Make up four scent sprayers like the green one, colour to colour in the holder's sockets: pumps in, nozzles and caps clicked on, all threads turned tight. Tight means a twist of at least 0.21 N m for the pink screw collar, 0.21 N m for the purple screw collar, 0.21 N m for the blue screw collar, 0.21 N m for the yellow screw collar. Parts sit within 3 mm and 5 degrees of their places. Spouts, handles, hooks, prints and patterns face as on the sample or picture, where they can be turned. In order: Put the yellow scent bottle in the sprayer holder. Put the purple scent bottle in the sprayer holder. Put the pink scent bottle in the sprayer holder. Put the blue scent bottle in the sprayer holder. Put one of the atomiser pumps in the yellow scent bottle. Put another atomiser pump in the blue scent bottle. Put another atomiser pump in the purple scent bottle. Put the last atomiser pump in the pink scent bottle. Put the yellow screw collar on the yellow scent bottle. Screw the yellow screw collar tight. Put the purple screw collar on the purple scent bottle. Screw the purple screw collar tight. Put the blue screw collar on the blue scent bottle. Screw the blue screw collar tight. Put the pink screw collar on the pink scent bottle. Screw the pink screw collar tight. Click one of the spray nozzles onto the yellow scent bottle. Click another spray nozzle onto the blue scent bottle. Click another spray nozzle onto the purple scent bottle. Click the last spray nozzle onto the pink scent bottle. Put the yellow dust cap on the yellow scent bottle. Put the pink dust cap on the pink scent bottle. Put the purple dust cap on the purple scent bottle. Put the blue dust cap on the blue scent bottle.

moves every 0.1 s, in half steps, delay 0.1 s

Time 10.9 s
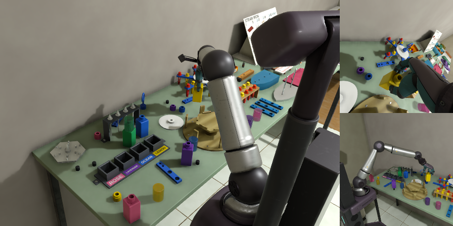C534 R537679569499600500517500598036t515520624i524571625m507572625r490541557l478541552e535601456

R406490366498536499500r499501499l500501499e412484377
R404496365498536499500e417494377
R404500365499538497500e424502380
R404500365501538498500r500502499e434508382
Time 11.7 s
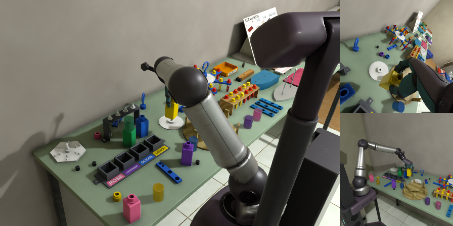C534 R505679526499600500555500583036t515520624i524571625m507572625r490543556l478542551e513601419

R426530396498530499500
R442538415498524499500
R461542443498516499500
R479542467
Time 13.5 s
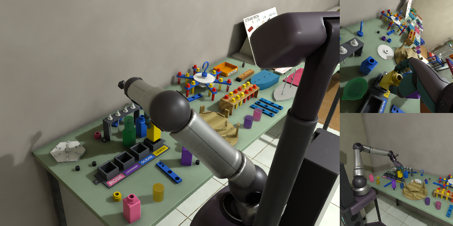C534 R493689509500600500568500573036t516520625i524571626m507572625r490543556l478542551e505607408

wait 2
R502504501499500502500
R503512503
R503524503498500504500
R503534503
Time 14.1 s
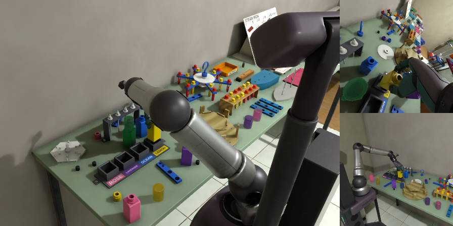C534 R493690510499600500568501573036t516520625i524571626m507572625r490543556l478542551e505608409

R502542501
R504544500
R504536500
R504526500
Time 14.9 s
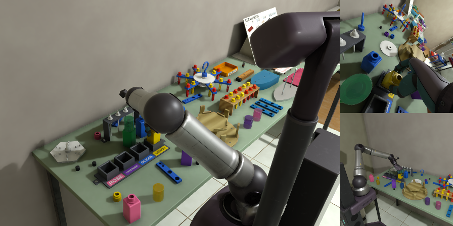C534 R493700510498600499568502573036t516520625i524571626m507572625r490543556l478542551e502611411

R502500501500496500500t502520495i499490498m499492498
Rt501507499i499497499m500497499
R503498499500496500500t500499500i500501500m500501500
R503496499t500497500i500503500m500503500
R503484499500500500500t500495500i500505500m500505500
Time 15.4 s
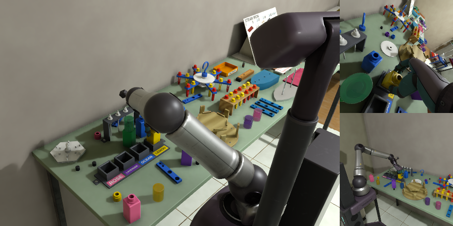C534 R493700510498600499566502575040t516518625i524573626m507573625r490543556l478542551e502610411

R507468499t499490500i500512500m500512500r500498504l501498503
R522444488500494500500t499492500i500509500m500509500l500499503
R544426473500480500500t499495500r500498507l501498505
R582426449502460501500t500499500r500500504l500499503
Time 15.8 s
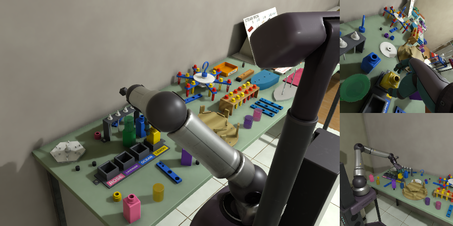C534 R495694509498600499565502576058t515510625i524583626m507583625r490541559l478541554e507605408

R608442432503444499500t500501500r500500503
R612470429501442498500r500500502l500500502
R598492437499448497500r500500502e664430471
R581506447499454497500r500500502e642450481
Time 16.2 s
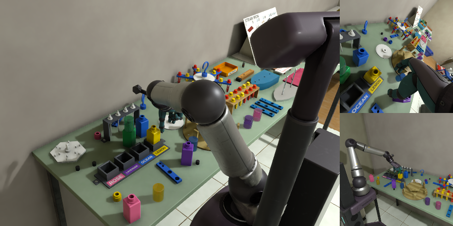C534 R512685498499600500539500592058t515510625i524583626m507584625r490541564l478540557e533591399

R575512451499458497500r500500502l500500502e616470472
R575518451498458499500e585488457
R566522456500464500500r500499501e559496457
R547524470500476500500l501500501
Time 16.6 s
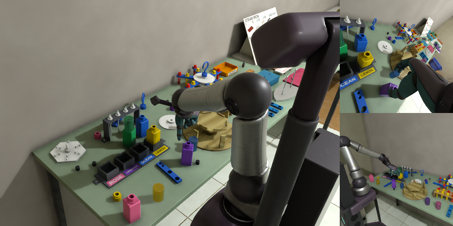C534 R523687491500600499518501598058t515510625i524583626m507584625r490541565l478540559e549587393

R527522483
R511516494500494500500
hold
hold
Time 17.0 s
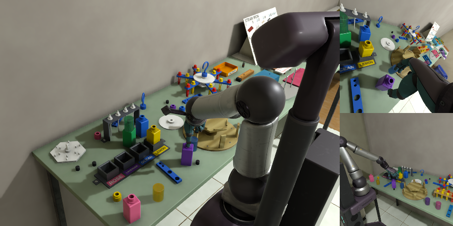C534 R527690488500600500510500599058t515510625i524583626m507584625r490540566l479540560e551587392

hold
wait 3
R502508501500502500500
R500518500
R500532500
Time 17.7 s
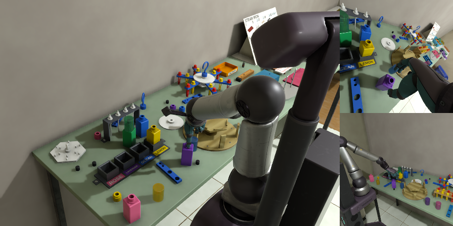C534 R527691488500600500510500599058t515510625i524583626m507584625r490540566l479540560e550587393

R502544501
R502546501
R502542501
R502532501
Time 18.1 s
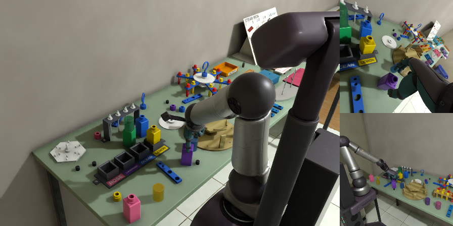C534 R527697488500600500511500599058t515510625i524583626m507584625r490540566l479540560e544587397

R503524499
hold
hold
hold
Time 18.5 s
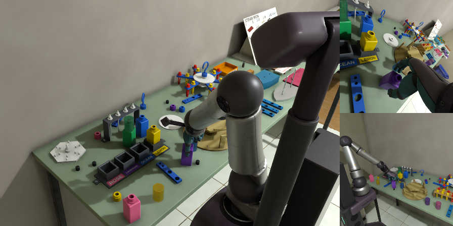C534 R527701488500600500511500599058t515510625i524583626m507584625r490540566l479540560e541588399

hold
Rt500504500i500495500m500495501
hold
Rt500504500m500495500
Rt500504500i500495500m500494500
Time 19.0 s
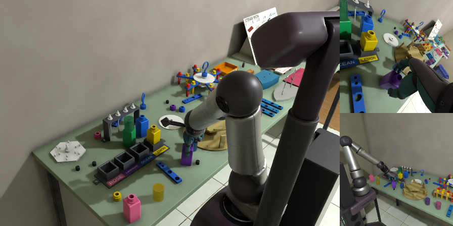C534 R527701488500600500511500599051t515513625i524579626m507579626r490540566l479540560e541588399

Rt500504500i500495500m500494500
Rt500504500i500494500m500495500
Rt500504500i500494500m500494500
Rt500504500i500494500m500494500
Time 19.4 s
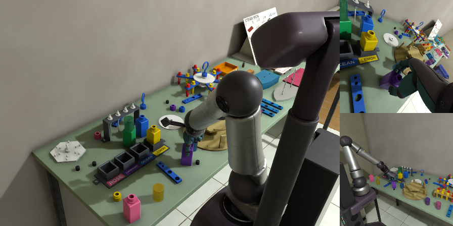C534 R527701488500600500511500599041t515517625i524574626m507573626r490540566l479540560e541588399

Rt500500499i500497500m500499500
Rt501511498i499496499m500496498r500500499l500500499
Rt501521496i499492498m499492497r500500497l500500497
Rt502528493i499488497m499488496
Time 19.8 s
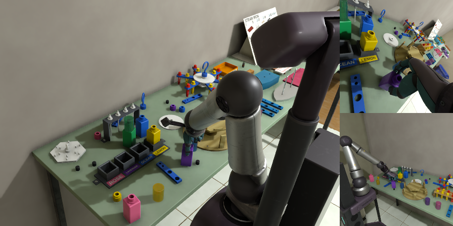C534 R527701488500600500511500599038t515518624i524571626m507571625r490540565l479540559e541588399

R502498501m499488496r500500497
R500488500t502527493i499486496m500486495r500500497l501501498
R497472501500502500500l501501498
R483448499501506498500r500500497l501501498
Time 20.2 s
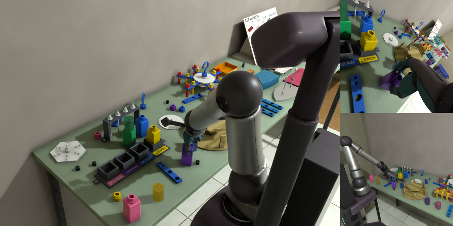C534 R527700488500600500511500599036t515519624i524570625m507571625r490540561l479540556e543587398

R465430496500512500500r500500497l500500498e531500461
R428426492500522500500e502510460
R392432488500534500500r500501497l500500498e461520464
R364448484500542500500
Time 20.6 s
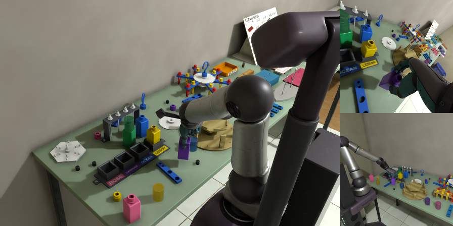C534 R520690487500600500519500598036t515519624i524570625m507571625r490540559l479540554e544588392

R347468482500548500500
R342486480500548500500t503527493r499501499l500501498
R342500480500548500500
R350506481497546501500
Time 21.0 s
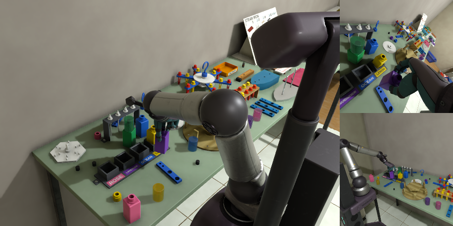C534 R495684484500600501544499590036t515519624i524570625m507571625r490541557l478541552e523598388

R362510484497542501500m499487496r500502499
R384514487497536501500
R409518490499528502500
R440522493499520502500
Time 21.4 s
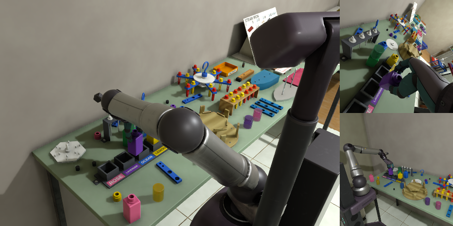C534 R473686482501600500563499577036t515519624i524570625m507571625r490543556l478542551e506610390

R469522496
R487516499
R498508499
hold
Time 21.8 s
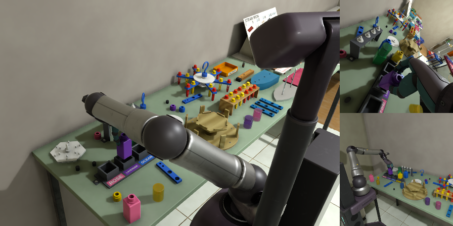C534 R467690481500600500568500573036t515519624i524570625m507571625r490543556l478542551e502614391

hold
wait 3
R504502502
R504510502498502499500
R504522500
